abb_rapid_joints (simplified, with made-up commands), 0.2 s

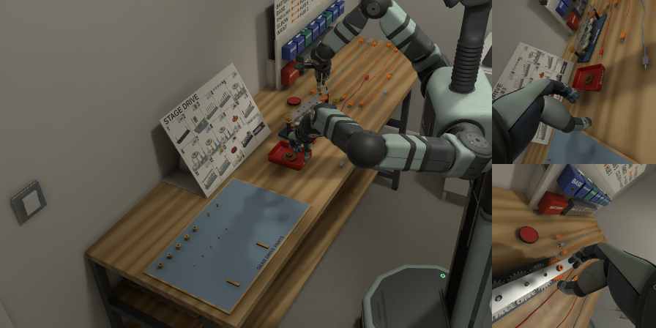R joints 143 9 -12 107 41 -24 64, 431 -453 137, 0 1 -100, -16 -99 -1, 36, tips 13 15 104, 20 63 105, 5 63 105, -8 34 55. L joints 110 24 73 100 42 -6 -71, 497 -23 139, 0 0 -100, -45 89 0, 40, tips 13 -13 105, 20 -65 105, 6 -66 106, -9 -34 55. Torso joints 743. Base. Camera 479 1378 1203, 11 -78 -62, -99 -9 -7
T_ROB_R: MoveAbsJ [142.5,9.3,-11.6,107.4,40.6,-23.9,64.1], v10, fine, tool0;
T_ROB_R: g_MoveTo 36.1;
T_ROB_R: Set_thumb [12.7,14.6,104.3];
T_ROB_R: Set_index [19.7,63.4,105.1];
T_ROB_R: Set_middle [4.8,63.3,104.9];
T_ROB_R: Set_ring [-8.2,33.8,55.3];
T_ROB_L: MoveAbsJ [110.2,23.7,73.3,99.7,42.2,-6.3,-70.7], v10, fine, tool0;
T_ROB_L: g_MoveTo 40.3;
T_ROB_L: Set_thumb [12.8,-12.6,104.8];
T_ROB_L: Set_index [20.0,-65.5,105.3];
T_ROB_L: Set_middle [5.7,-65.5,105.6];
T_ROB_L: Set_ring [-8.5,-33.7,55.3];
Set_torso [743.3];
Set_base [0.0,0.0,0.0];

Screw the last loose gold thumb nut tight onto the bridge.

T_ROB_R: MoveAbsJ [149.9,15.6,-21.0,115.9,32.6,-7.1,46.8], v300, fine, tool0;
T_ROB_R: g_MoveTo 36.4;
T_ROB_R: Set_thumb [12.6,14.8,104.3];
T_ROB_R: Set_index [20.4,63.8,105.3];
T_ROB_R: Set_middle [4.8,63.3,104.8];
T_ROB_R: Set_ring [-8.2,33.8,55.4];
T_ROB_L: g_MoveTo 40.6;
T_ROB_L: Set_thumb [13.0,-11.8,104.8];
T_ROB_L: Set_index [20.0,-65.7,105.2];
T_ROB_L: Set_middle [5.7,-65.6,105.6];
T_ROB_L: Set_ring [-8.5,-33.7,55.4];
Set_base [0.1,-0.1,0.0];
